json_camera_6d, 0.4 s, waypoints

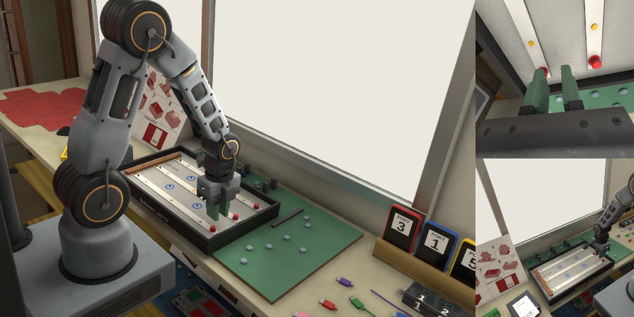R -51 132 1057, -6 88 46, 76 -26 59, 20. Base. Camera 698, 6 -88 -47
{"arm": {"position": [-0.051, 0.132, 1.057], "rotation": [-0.645, -0.390, 0.657, 0.762, -0.260, 0.594], "gripper": 0.020}, "base": [0.000, 0.000, 0.000]}

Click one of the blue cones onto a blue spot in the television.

{"arm": {"position": [-0.046, 0.053, 1.196], "rotation": [-0.332, -0.459, 0.824, 0.941, -0.103, 0.322], "gripper": 0.020}, "base": [0.000, 0.000, 0.000]}
